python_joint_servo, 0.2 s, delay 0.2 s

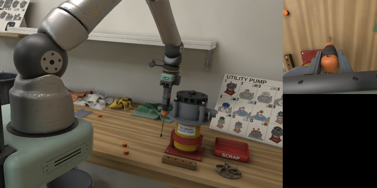R joints 15 42 7 96 -2 44 -109, 581 -85 171, -1 6 -100, 98 17 0, 32. Torso joints 581. Base. Camera -325 -480 448, 84 48 -25, 51 -86 7
arm.servo_j([0.265, 0.726, 0.120, 1.669, -0.035, 0.770, -1.895])
arm.gripper.move(0.032)
torso.move(0.581)
base.move(0.000, 0.000, 0.000)

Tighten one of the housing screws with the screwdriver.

arm.servo_j([0.265, 0.733, 0.118, 1.669, -0.037, 0.762, -1.894])
arm.gripper.move(0.022)
